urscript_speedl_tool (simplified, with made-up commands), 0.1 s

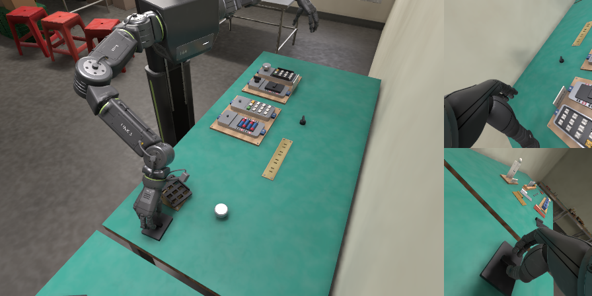R -194 724 407, 0 100 0, -39 0 -92, 24, tips 13 21 104, 20 57 106, 6 58 105, -8 34 56, -18 33 50. L 370 498 1252, 0 100 0, -69 0 73, 81, tips 13 10 103, 18 -89 104, 3 -90 105, -11 -90 102, -24 -88 86. Base. Camera 763, 0 72 70, 100 0 0

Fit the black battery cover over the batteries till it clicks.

right: speedl(in_tool([0.006, -0.005, 0.068, 0.00, 0.00, 0.00]), a=5)
right: rq_move(180)
right: set_thumb([0.000, 0.000, 0.000])
right: set_index([0.000, 0.000, 0.000])
right: set_middle([0.000, 0.000, 0.000])
right: set_ring([0.000, 0.000, 0.000])
right: set_little([0.000, 0.000, 0.000])
left: speedl(in_tool([0.000, 0.000, 0.000, 0.00, 0.00, 0.00]), a=5)
left: rq_move(0)
left: set_thumb([0.000, 0.000, 0.000])
left: set_index([0.000, 0.000, 0.000])
left: set_middle([0.000, 0.000, 0.000])
left: set_ring([0.000, 0.000, 0.000])
left: set_little([0.000, 0.000, 0.000])
set_base([0.000, 0.000, 0.00])
